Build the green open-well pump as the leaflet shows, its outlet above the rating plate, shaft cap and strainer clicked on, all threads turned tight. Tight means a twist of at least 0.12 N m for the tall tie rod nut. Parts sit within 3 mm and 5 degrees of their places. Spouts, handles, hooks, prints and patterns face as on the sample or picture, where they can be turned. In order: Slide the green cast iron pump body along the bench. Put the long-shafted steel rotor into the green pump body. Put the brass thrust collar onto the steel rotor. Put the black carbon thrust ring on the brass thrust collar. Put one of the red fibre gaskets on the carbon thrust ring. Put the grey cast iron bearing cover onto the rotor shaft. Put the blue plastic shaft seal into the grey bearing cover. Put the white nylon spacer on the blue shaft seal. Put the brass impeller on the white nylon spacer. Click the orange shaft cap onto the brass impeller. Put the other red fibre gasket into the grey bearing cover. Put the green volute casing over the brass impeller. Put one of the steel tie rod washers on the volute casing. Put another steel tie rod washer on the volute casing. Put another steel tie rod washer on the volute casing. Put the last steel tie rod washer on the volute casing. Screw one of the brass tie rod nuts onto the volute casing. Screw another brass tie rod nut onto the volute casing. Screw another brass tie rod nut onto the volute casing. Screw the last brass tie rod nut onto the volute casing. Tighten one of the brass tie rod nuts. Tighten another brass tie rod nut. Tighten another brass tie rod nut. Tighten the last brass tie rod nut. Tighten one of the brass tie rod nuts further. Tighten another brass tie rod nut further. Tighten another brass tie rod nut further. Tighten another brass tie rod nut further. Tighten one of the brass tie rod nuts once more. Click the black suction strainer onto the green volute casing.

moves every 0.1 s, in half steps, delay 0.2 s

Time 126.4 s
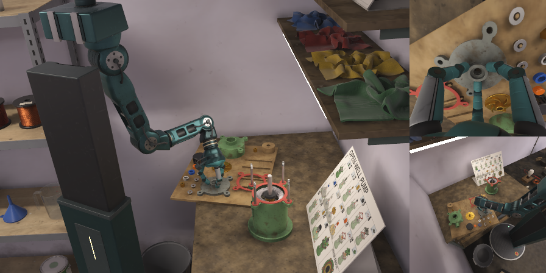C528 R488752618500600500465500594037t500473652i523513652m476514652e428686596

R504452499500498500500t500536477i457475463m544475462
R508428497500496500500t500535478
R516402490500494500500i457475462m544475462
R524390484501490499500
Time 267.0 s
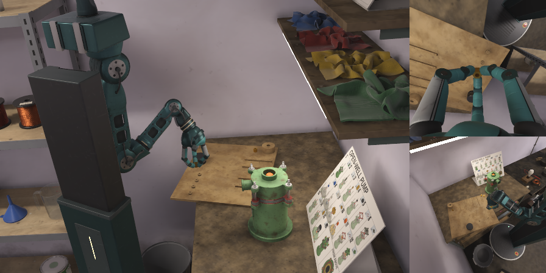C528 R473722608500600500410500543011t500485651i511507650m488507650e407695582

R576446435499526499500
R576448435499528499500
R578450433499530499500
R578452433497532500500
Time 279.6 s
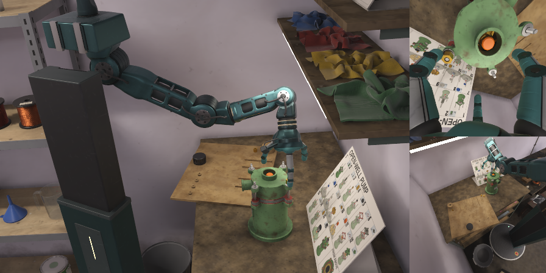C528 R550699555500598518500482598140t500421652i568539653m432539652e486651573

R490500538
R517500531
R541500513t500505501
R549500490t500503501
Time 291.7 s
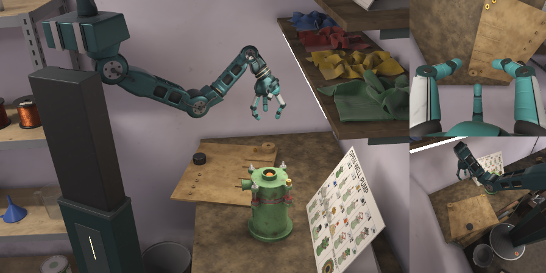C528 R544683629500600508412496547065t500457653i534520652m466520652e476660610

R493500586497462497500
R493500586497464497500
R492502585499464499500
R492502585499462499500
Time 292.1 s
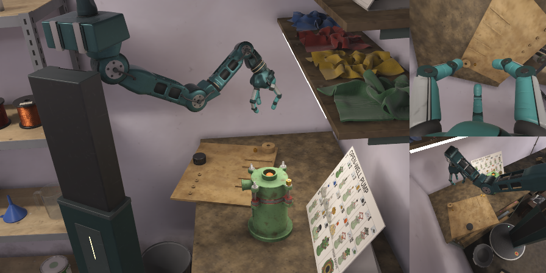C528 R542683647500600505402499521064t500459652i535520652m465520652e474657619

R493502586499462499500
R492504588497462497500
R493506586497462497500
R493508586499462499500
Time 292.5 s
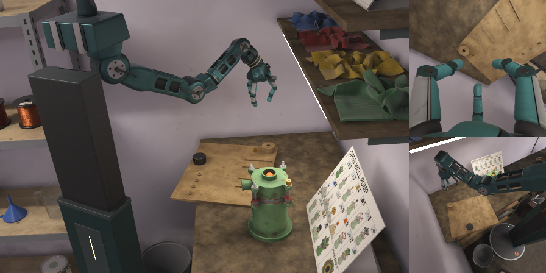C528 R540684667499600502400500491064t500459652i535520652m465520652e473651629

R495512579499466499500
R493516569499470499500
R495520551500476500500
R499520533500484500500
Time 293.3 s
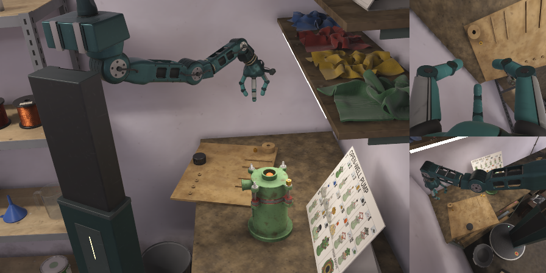C528 R538689688499600500409499459064t500459652i535520652m465520652e473639638

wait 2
R500506500e500508500
R500514500e500516500
R500524500e500526500
R500532500e500532500
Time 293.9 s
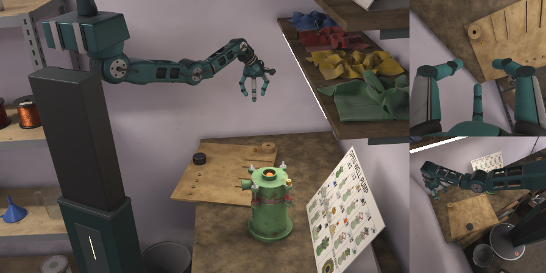C528 R538689688500600500409500459064t500459652i535520652m465520652e473639638

R500542500e500540500
R500550500e499546499
R500554500e499548499
R500552500e499546499
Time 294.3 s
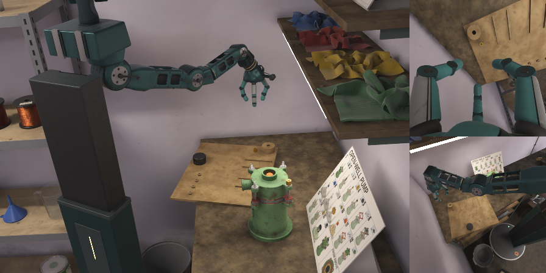C528 R538696688500600500409500459064t500459652i535520652m465520652e473646638

R500546500e500544500
R500544500e500544500
R500542500e500544500
R500540500e500544500
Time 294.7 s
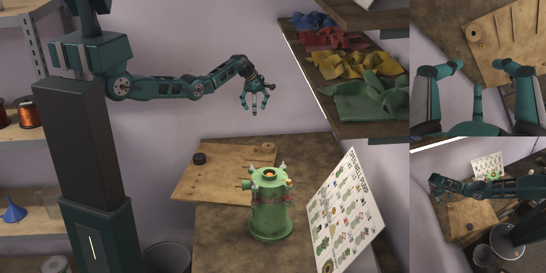C528 R538707688500600500409500459064t500459652i535520652m465520652e472656638

R500542500e500544500
R500544500e500544500
R500542500e500544500
R500542500e500546500
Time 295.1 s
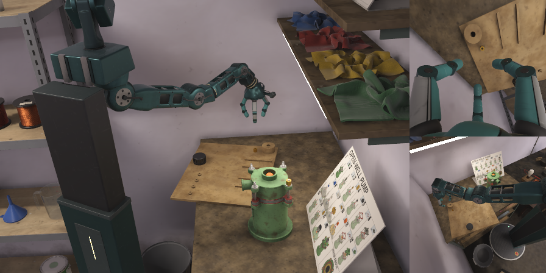C528 R538716688500600500409500459064t500459652i535520652m465520652e472665638

R500546500e500546500
R500544500e500544500
R500546500e500544500
R500544500e500546500
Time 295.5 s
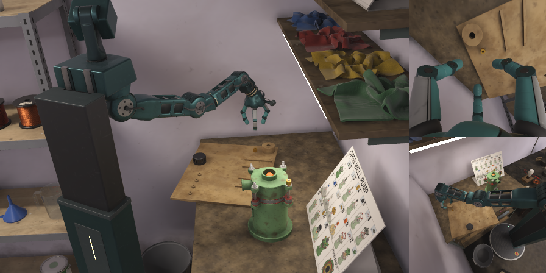C528 R538725688500600500409500459064t500459652i535520652m465520652e472674638

R500546500e500546500
R500546500e500546500
R500544500e500546500
R500544500e500546500
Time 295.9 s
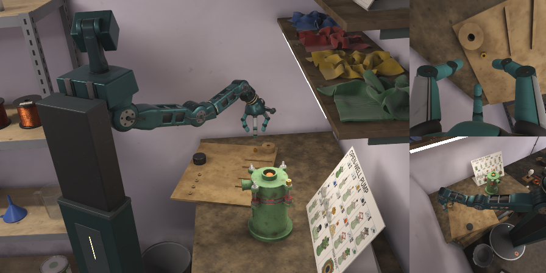C528 R538735688500600500409500459064t500459652i535520652m465520652e472684638

R500544500e500546500
R500538500e500544500
R500528500e500538500
R500518500e500524500
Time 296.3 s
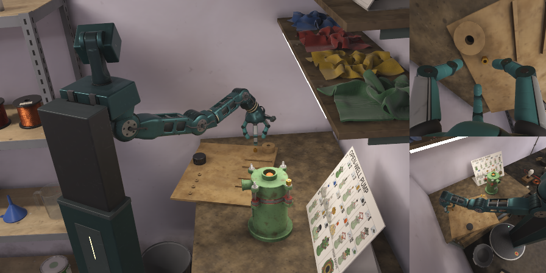C528 R538745688500600500409500459064t500459652i535520652m465520652e473694638

hold
hold
hold
hold
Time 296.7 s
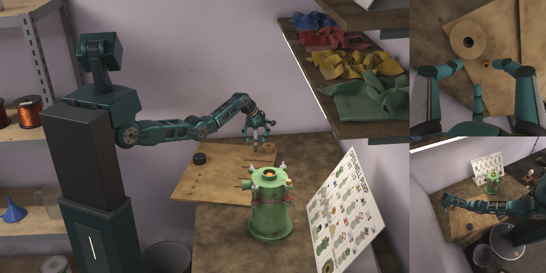C528 R538749688500600500409500459064t500459652i535520652m465520652e473699638

hold
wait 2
R497512500
R496524501
R496530501
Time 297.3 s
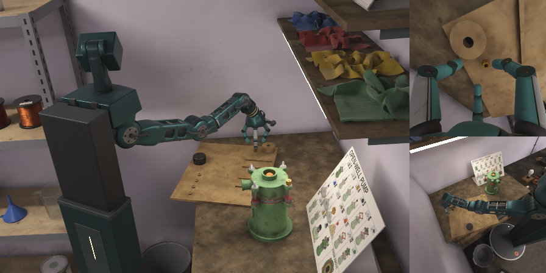C528 R538749688500600500409500459064t500459652i535520652m465520652e473699638

R499524501
R499518501
R500510500
hold
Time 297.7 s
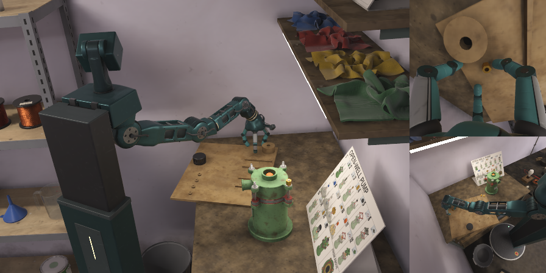C528 R537754688500600500409500459064t500459652i535520652m465520652e472700638

hold
Rt500505500i496497500m505497500
Rt500511500i491495500m509495500
Rt500512500i490494500m510494500
Rt500512500i490494500m510494500
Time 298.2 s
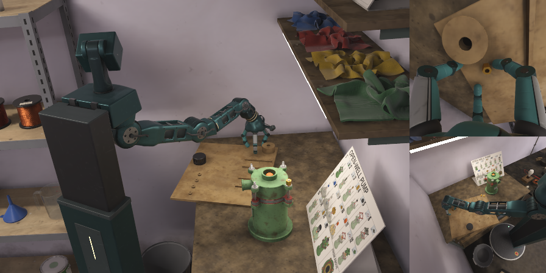C528 R537755688500600500409500459063t500460652i534520652m466520652e472700638

Rt500512500i490494500m510494500
Rt500512500i490494500m510494500
Rt500512500i490494500m510494500
Rt500505500i490494500m509495500
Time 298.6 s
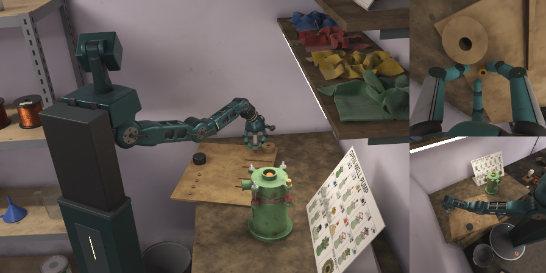C528 R537755688500600500409500459034t500476652i522513652m478513652e472700638

Rt500505500i495497500m505497500
Rt500502499i499499499m501499499
Rt500506497i494497496m506497496
Rt500509495i489493493m511493493
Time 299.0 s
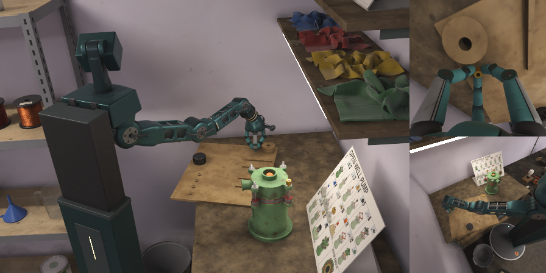C528 R537755688500600500409500459014t500486653i514508653m487508653e472700638

Rt500511494i486492492m513492492
Rt500510495
hold
hold
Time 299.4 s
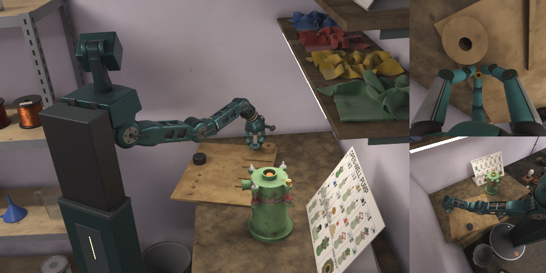C528 R537755688500600500409500459011t500488652i513507652m488507652e472701638

R500498500
R500492500e499498499
R500480500e499486499
R500470500e499474499
R500460500e499466499
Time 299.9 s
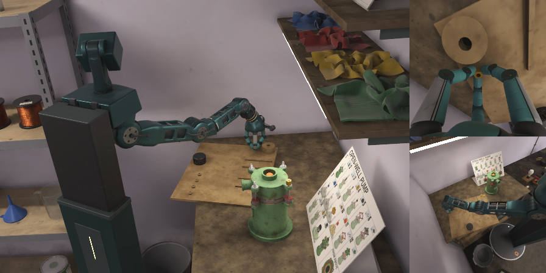C528 R537754688500600500409500459011t500488652i513507652m488507652e472700638

R500456500e499466499
R500460500e499468499
R500468500e499468499
R500470500e499468499
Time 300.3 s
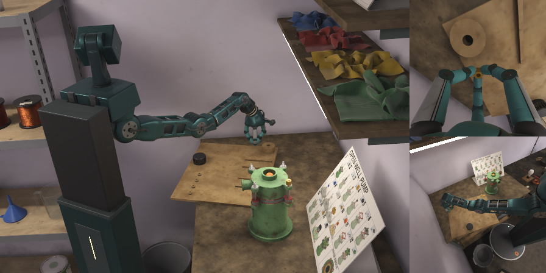C528 R537746688500600500409500459011t500488652i513507652m488507652e472693638

R500468500e499468499
R500466500e499468499
R500468500e499468499
R500470500e499468499
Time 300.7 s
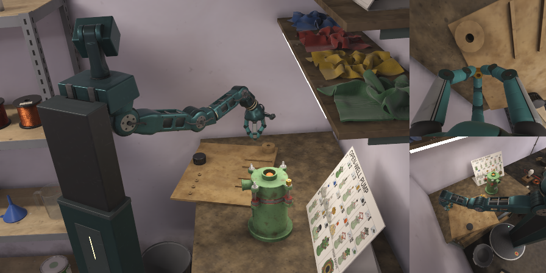C528 R537740688500600500409500459011t500488652i513507652m488507652e472688638

R500468500e499468499
R500468500e499468499
R500468500e496468499
R500466500e499466499
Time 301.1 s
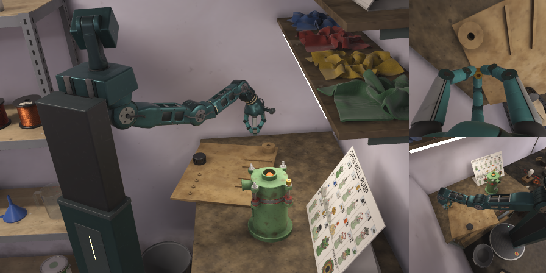C528 R537733688500600500409500459011t500488652i513507652m488507652e472681638

R500466500e497466500
R499468501e499468499
R499468501e499470499
R500470500e496470499
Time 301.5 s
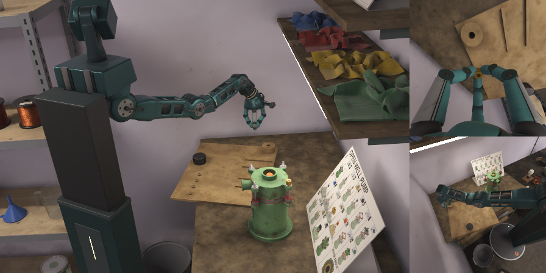C528 R537725688500600500409500459011t500488652i513507652m488507652e472672638

R500468500e499468499
R499470499e499468499
R499466499e499466499
R500462500e499462499
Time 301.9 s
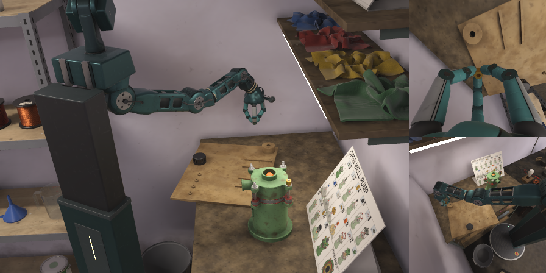C528 R537719689500600500409500459011t500488652i513507652m488507652e472667638

R500460500e500462500
R500464500e499464499
R500464500e499464499
R500464500e499464499
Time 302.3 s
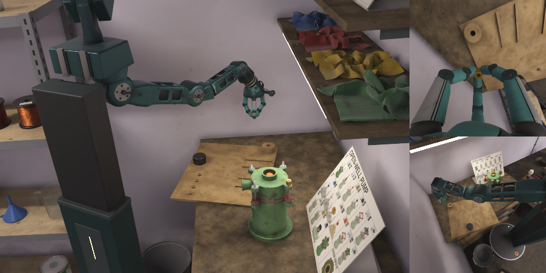C528 R537712688500600500409500459011t500488652i513507652m488507652e472660638

R500462500e499464499
R500464500e499464499
R500464500e499464499
R500464500e499464499
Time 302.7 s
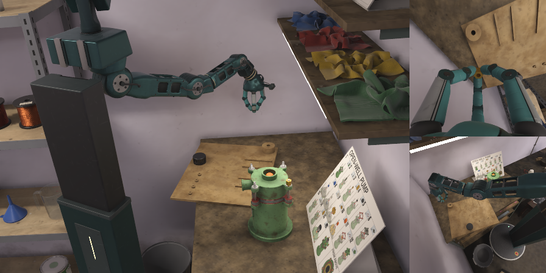C528 R537704688500600500409500459011t500488652i513507652m488507652e472652638

R500466500e499464499
R500474500e499466499
R500484500e499474499
Re499488499
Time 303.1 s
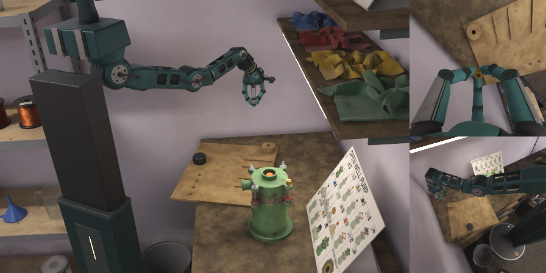C528 R537697688500600500409500459011t500488652i513507652m488507652e472644638

hold
Ri488491492m512492493
Ri488491492m512492493
Ri488491493m512492493
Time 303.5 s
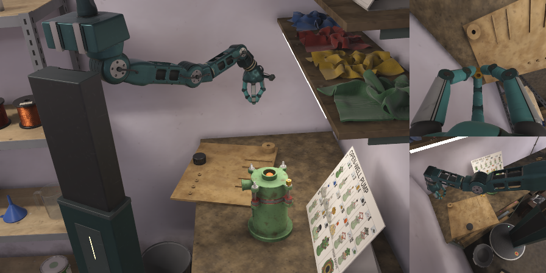C528 R537695688500600500409500459011t500488652i513507652m488507652e472641638

R500494497i488492493m512492493
R499482484500504500500i488492493m512492493
R496474465500508500500i488491493m512492493
R490472436500516500500i488491493m512492493
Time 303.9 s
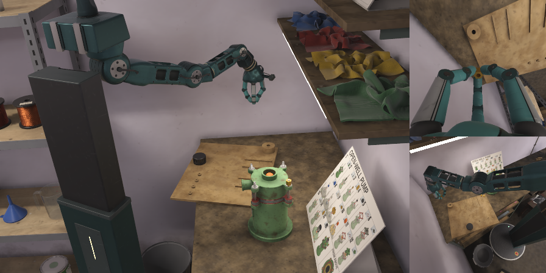C528 R537695688500600500409500459011t500488652i513507652m488507652e472641638

R487474411500522500500i488491493m512492493
R487480394500528500500i488491493m512492493
R485484387500530500500i488491493m512492493
R485488384499530501500i488491493m512492493
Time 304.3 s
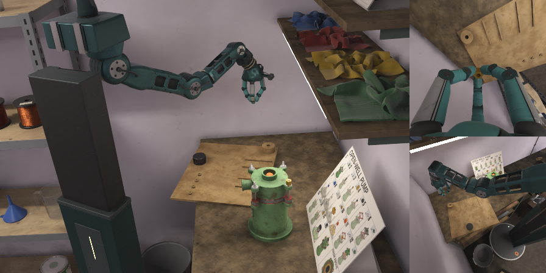C528 R536689676500600501405500469011t500488652i513507652m488507652e470653631

R485490384499530501500i488491493m512492493
R485494384499530501500i488491493m512492493
R484496386499532501500i488491493m512492493
R485496384499532501500i488491493m512492493
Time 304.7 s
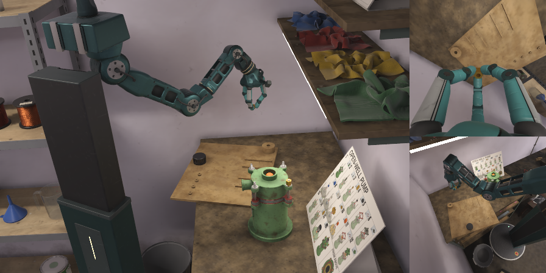C528 R533686653501600501400501490011t500488652i513507652m488507652e468664620

R485496384499530501500i488491493m511492493
R487496383499530501500i488491493m511492493
R485496384499530501500i488491493m511492493
R484498386499530501500i488491493m511492493
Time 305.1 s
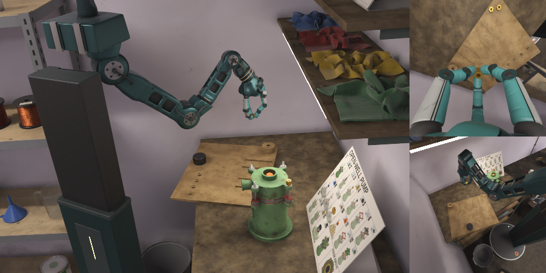C528 R530686629501600501401501512011t500488652i513507652m488507652e466671610

R484500386497530500500i488491493m511492493
R485502387499530501500i488491493m511492493
R485504387499530501500i488491493m511492493
R485506387499530501500i488491493m511492493
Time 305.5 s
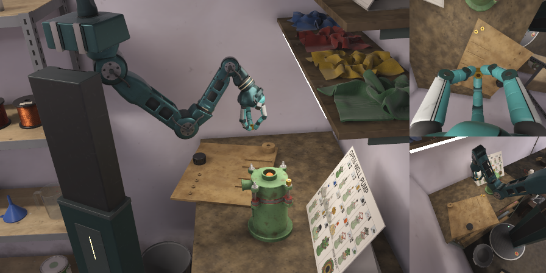C528 R527685604501600501406501534011t500488652i513507652m488507652e465675599

R485508390497530500500i488491493m511492494
R485514395500528500500i488491493m511492494
R488520412500524500500i488491493m511492493
R493526442500516500500i488491493m511492493
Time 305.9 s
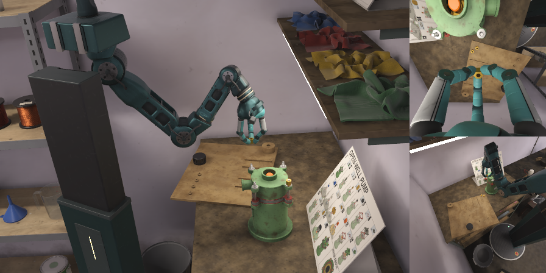C528 R524686581501600500415500553011t500488652i513507652m488507652e464677588

R497526472497508500500i488491493m511492493
R499516490i488491493m511492493
R500504500i488491493m511492493
Ri488491493m511492493
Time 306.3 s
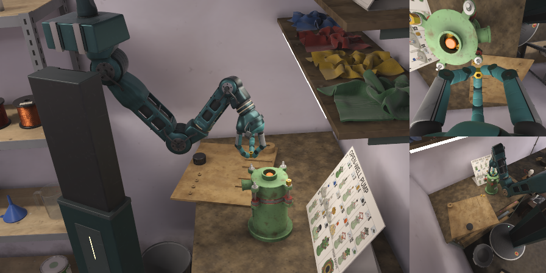C528 R523691567501600501423500564011t500488652i513507652m488507652e461680582

Ri488491493m511492494
Ri488491493m511492494
Ri488491493m511492493
Ri488491493m511492493
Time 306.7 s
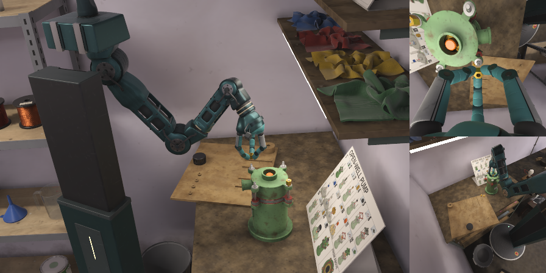C528 R523692567501600500423501564011t500488652i513507652m488507652e461680582

Ri488491493m511492493
Ri488491493m511492493
Ri488491493m511492493
R500502500i488491493m511492493
R500506500i488491493m511492494
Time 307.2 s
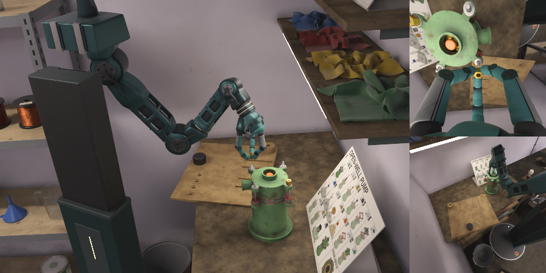C528 R523692567501600500423501564011t500488652i513507652m488507652e461680582

R499510501i488491493m511492494
R499510501i488491493m511492494
R500510500i488491493m511491493
R500510500501500501500i488491493m511491493
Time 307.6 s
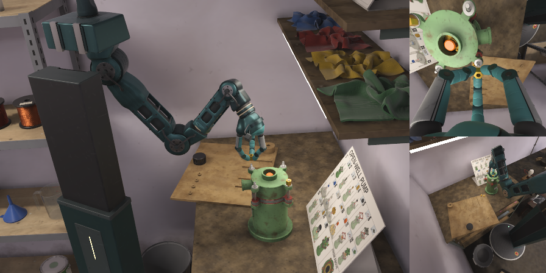C528 R523694567501600500423501564011t500488652i513507652m488507652e460680582

R500512500i488491493m511491493
R500512500i488491493m511491493
R500510500i489491493m511491493
R499510501i489491493m511491493
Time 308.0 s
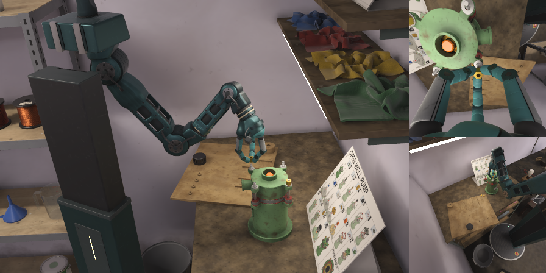C528 R523696567500600500423500564011t500488652i513507652m488507652e459681582

R499510501i489490493m511491493
R500508500i489490493m511491493
R500506500i489490493m511491493
R499508499i489490493m511491493
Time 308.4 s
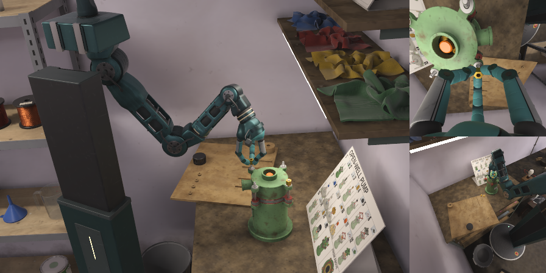C528 R523698567500600500423500564011t500488652i513507652m488507652e458682582

R500508500i489490493m511491493
R500510500i489490493m511491493
R500510500i489490493m511491493
R499512501i489490493m511491493
